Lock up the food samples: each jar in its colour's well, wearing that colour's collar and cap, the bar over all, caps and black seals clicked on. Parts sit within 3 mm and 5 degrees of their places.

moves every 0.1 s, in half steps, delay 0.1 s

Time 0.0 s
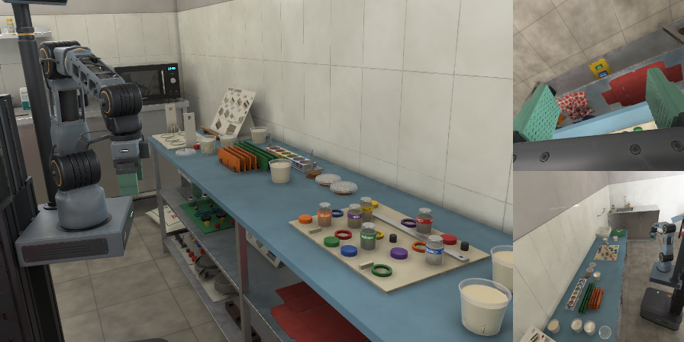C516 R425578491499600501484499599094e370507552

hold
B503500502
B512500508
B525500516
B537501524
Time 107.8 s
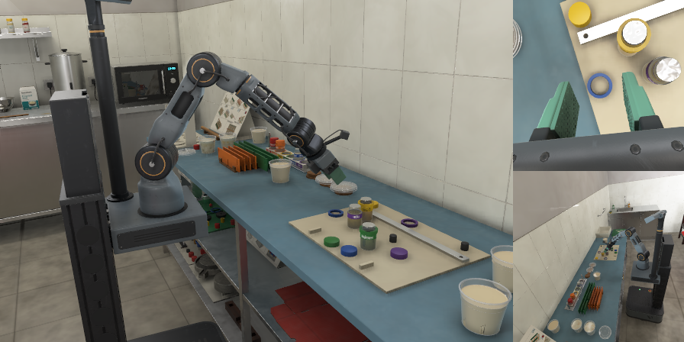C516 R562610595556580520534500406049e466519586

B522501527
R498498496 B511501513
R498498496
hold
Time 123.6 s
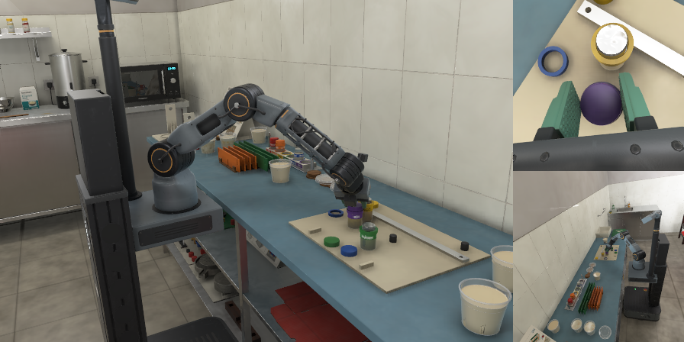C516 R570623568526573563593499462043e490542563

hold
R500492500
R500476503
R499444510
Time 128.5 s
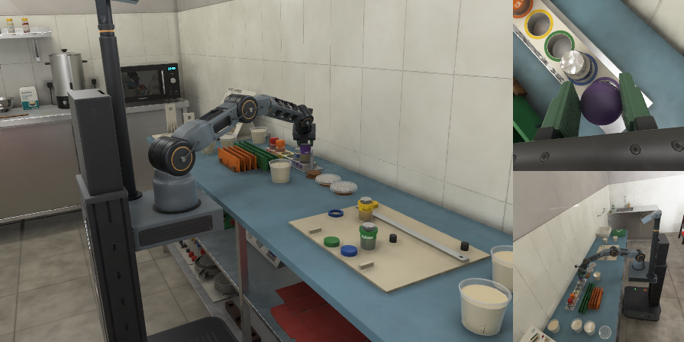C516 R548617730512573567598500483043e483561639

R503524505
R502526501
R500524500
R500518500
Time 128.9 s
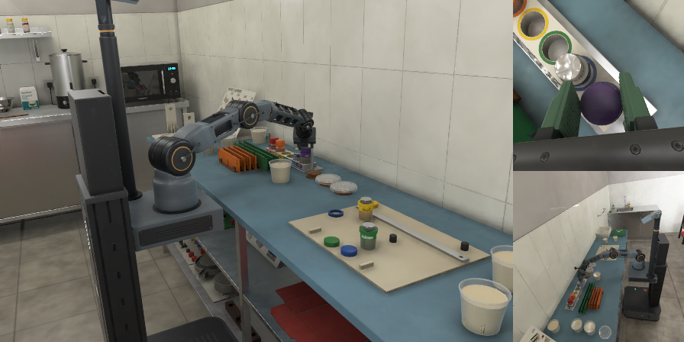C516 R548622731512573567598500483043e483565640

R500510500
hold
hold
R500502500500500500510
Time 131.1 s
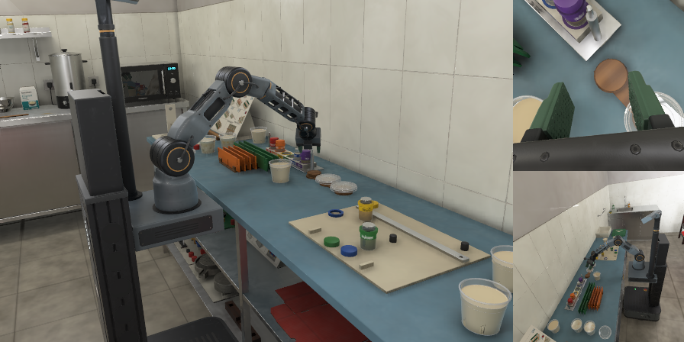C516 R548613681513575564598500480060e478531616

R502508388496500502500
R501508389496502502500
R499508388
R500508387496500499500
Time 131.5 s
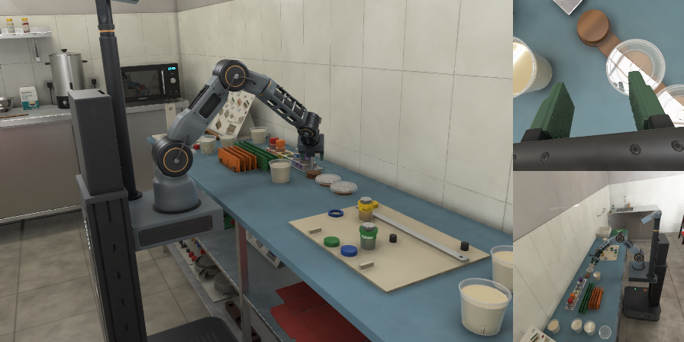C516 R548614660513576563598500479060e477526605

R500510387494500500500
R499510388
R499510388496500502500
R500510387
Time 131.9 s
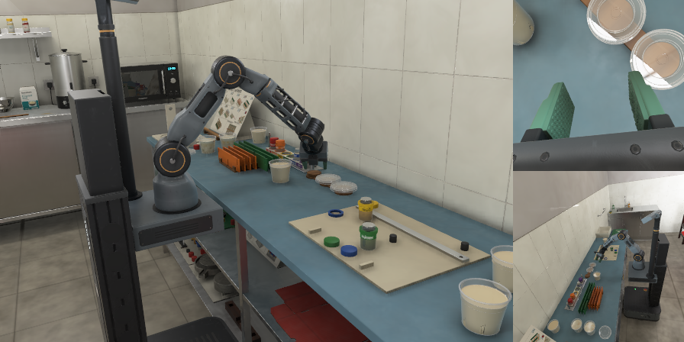C516 R548616637513578561598500479060e476523595

R502510388496502502500
R502512388
R500512387497502500500
R500512387497502500500
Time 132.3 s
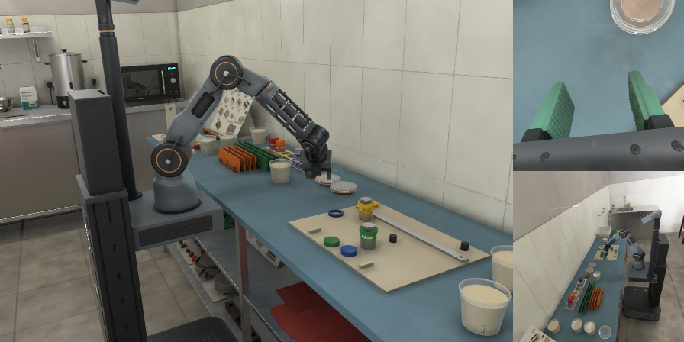C516 R548618613514579560598500478060e477523585

R499512388496500502500
R501514389496500502500
R501516389496502502500
R499516388
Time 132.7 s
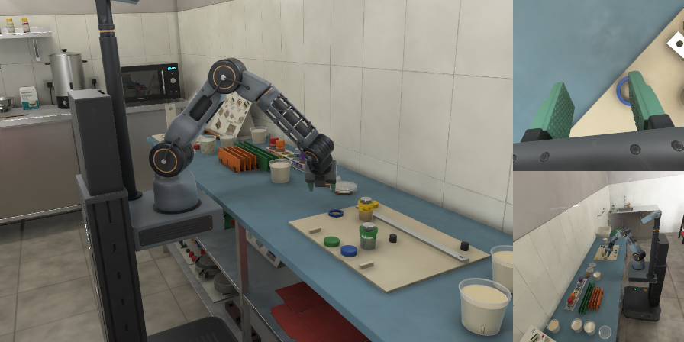C516 R548621586514580558597500477060e478525575

R499516388497500500500
R501514389494500500500
R501514389
R499516391497502500500
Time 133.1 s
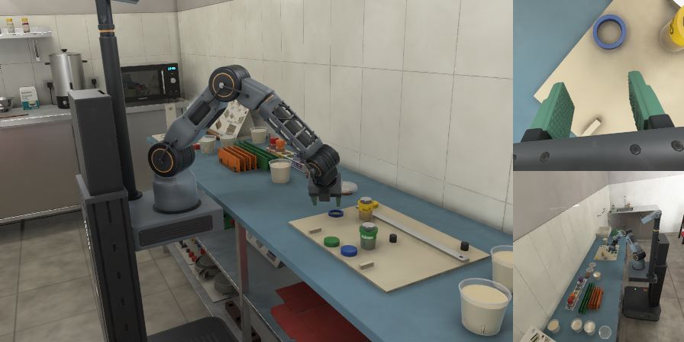C516 R548624565513582556597500477060e480530565

R499518391497502500500
R499520401496502502500
R500522418
R500522442
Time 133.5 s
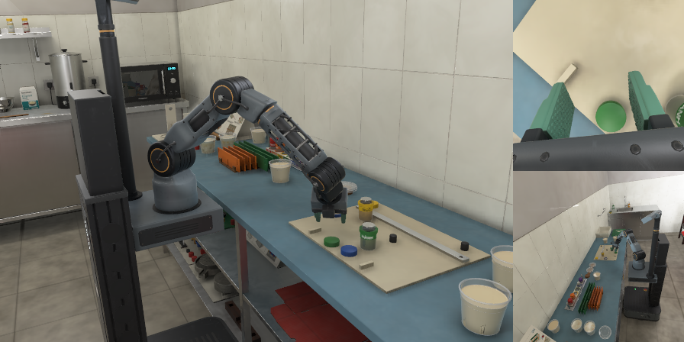C516 R548628545513583555597500476060e482538554

R499520467
R501516487
R501508496
hold
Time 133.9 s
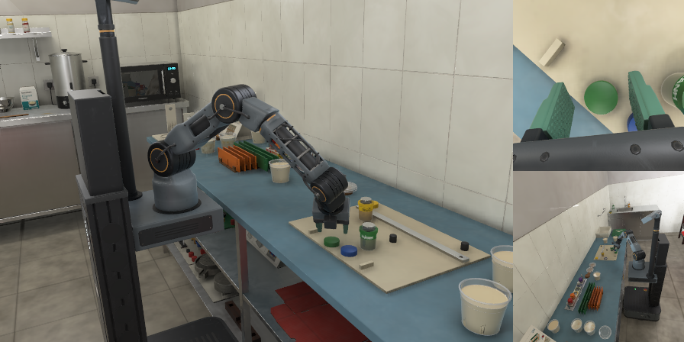C516 R548631540514583555597500476060e483541551

hold
hold
R499508502
R499518502
R499530502
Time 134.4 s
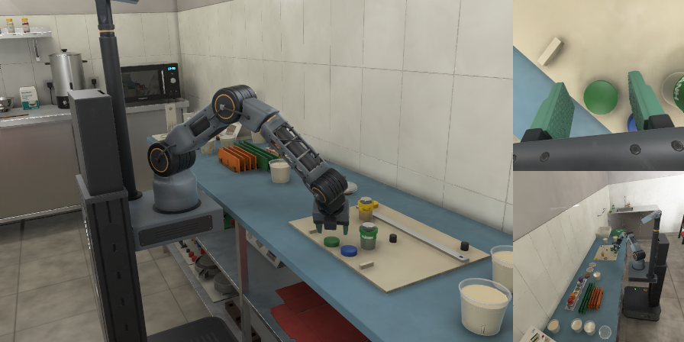C516 R548633540514583555597500476060e483542551

R499534502
R497528500
R497518500
R499508502
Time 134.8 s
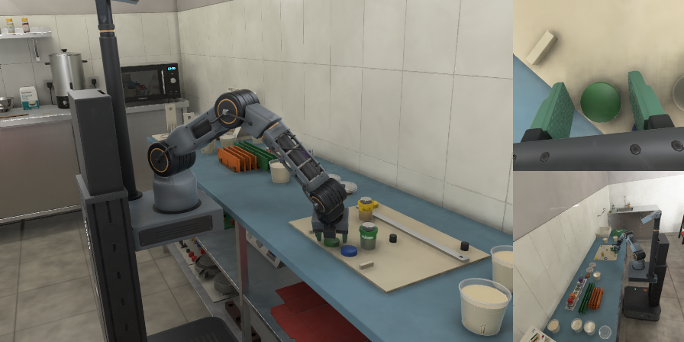C516 R547639540514583555597500476060e485544550

hold
R500500500
R500500500498500499460
R500500500498500499460
R500498500500500500460
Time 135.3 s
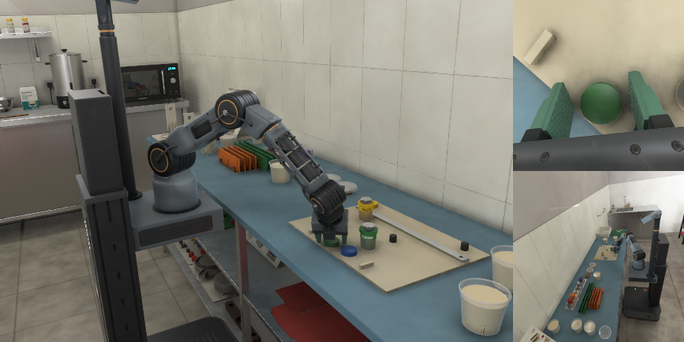C516 R547639541514583554597499476060e485544550

hold
R500500500500500500460
R500500500500500500460
R500498500500500500490
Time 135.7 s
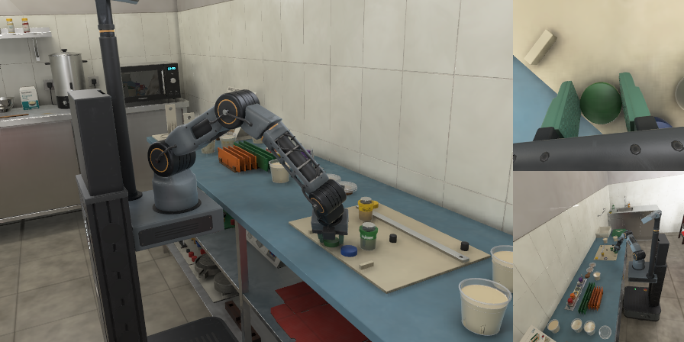C516 R547639540514583554597500476043e485544550

R500490500500500500490
R501476498500502500490
R512454492500504500500
R526436483500506500500
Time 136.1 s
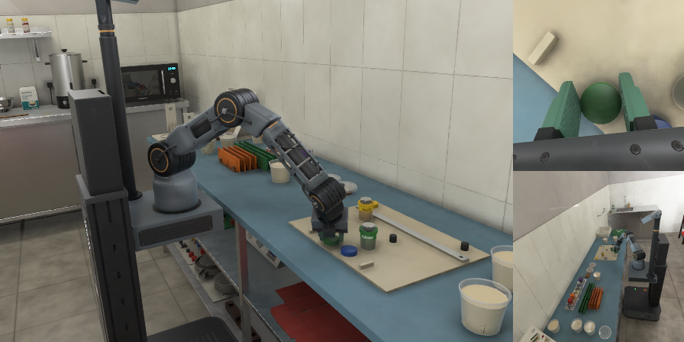C516 R548634540515583554597500474043e484542551

R541426472500510500500
R550428464500514500500
R559438459500518500500
R564454457500518500500
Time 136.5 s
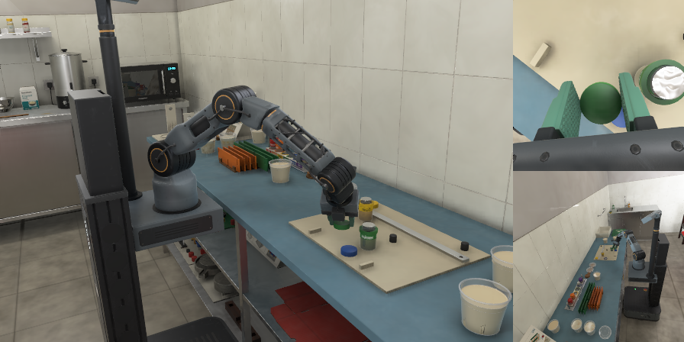C516 R557620534519583552594500467043e484543550

R558478460500516500500
R546498468501514498500
R527512481
R512516492
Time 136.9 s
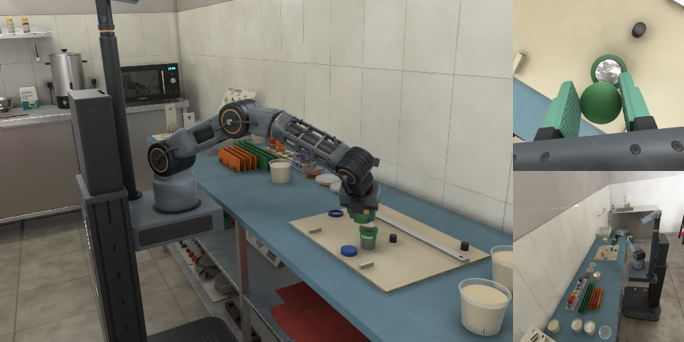C516 R568616526524583550590500457043e488553547

hold
R500504500
hold
hold
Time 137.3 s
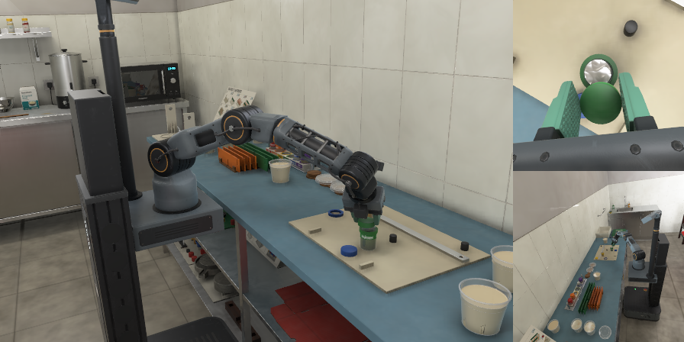C516 R569618525525583550590500456043e489555547

R505502510
R509504521500502500500
R514506533
R517508536
R513514525
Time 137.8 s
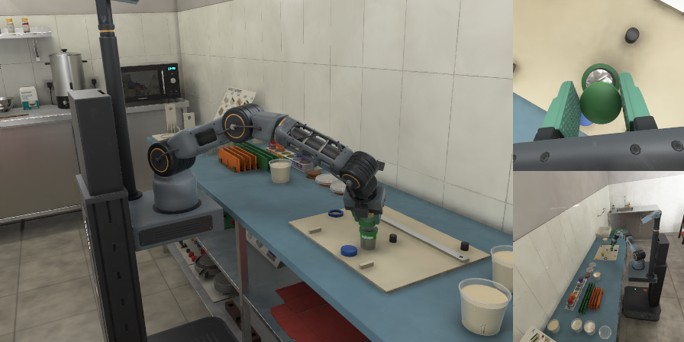C516 R571620531525583550590500456043e490553549

R506522511
R500526503
R500528500
R500524500
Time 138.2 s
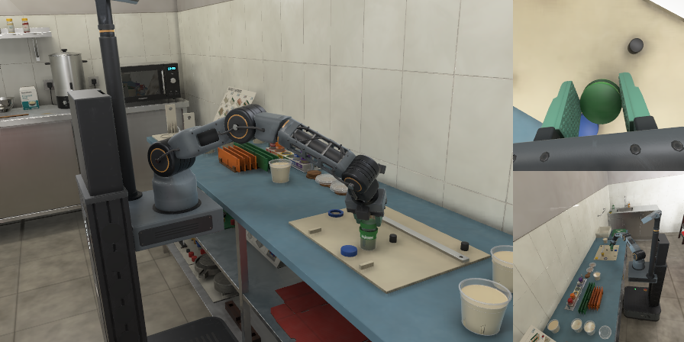C516 R572624533525583550590500456043e491555550

R500524500
R500524500
R500522500
R500514500
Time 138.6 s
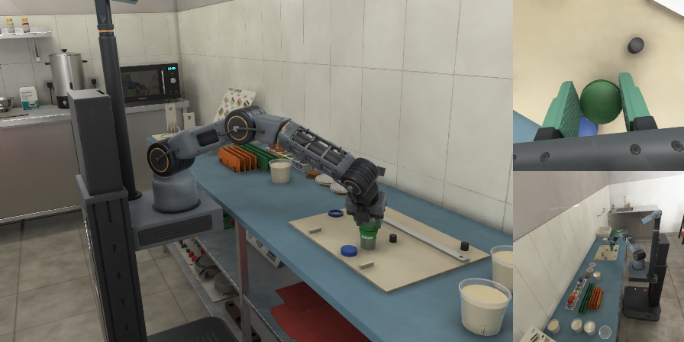C516 R572624533526583550590499456043e491555549

R500506500
R499504502
hold
hold
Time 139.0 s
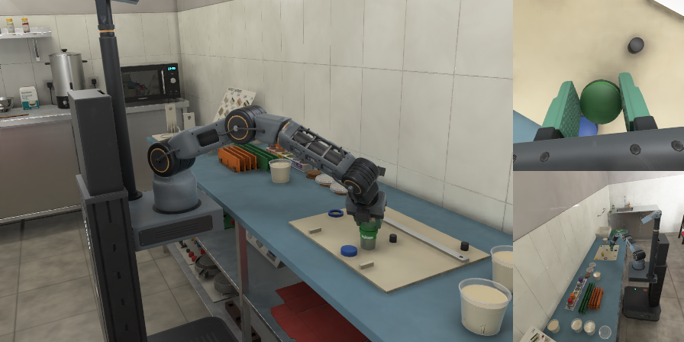C516 R572624533526583550590499456043e491555550

R499492502
R498478506
R492464525
R484458549
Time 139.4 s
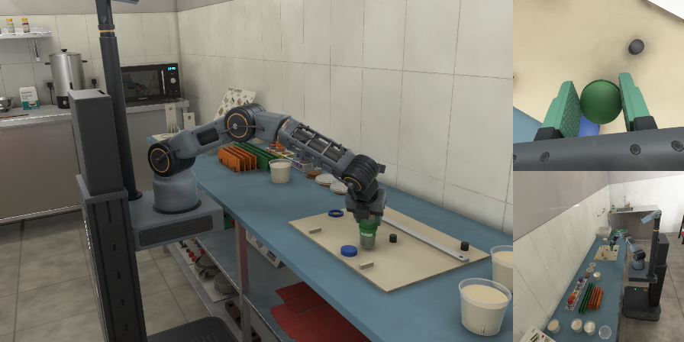C516 R571621535525583550589500455043e490551551

R477458575
R474462591499498502500
R471466597
R470468599
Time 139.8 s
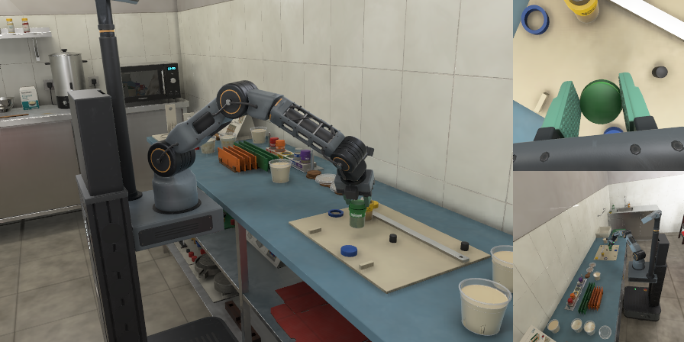C516 R566612553525583550590500456043e484535561

R469470600
R469472600
R469472600
R470472599503498500500
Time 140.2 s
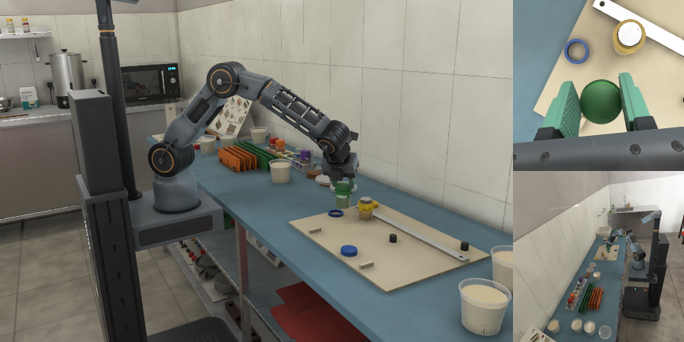C516 R558606577525583550590500456043e476524572

R470474599
R470476601
R470476601500498500500
R469476600
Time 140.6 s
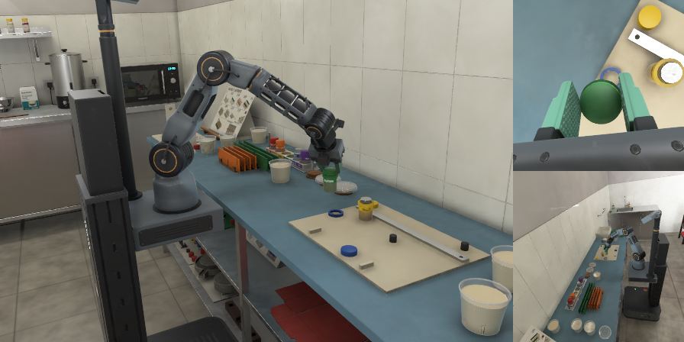C516 R552601598524583550590500457043e468517582

R469478600
R470480601
R470482601
R467484602
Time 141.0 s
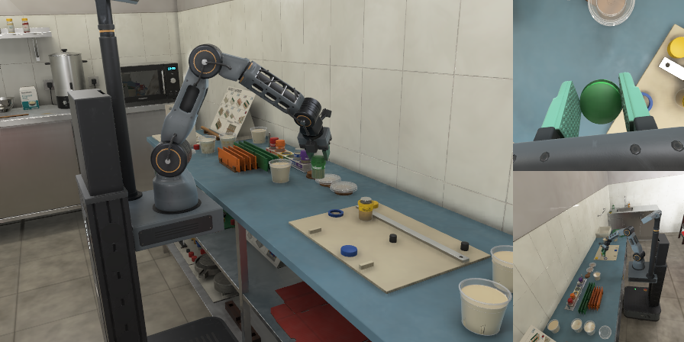C516 R545597620524583550590500457043e460513589

R467486602
R469486603
R469490603502498501500
R469492603
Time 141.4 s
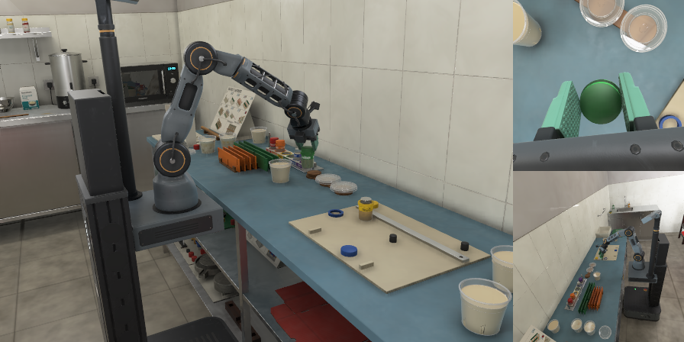C516 R538594642523583550591500458043e455512595

R470494601
R470496601
R469498603
R469498603
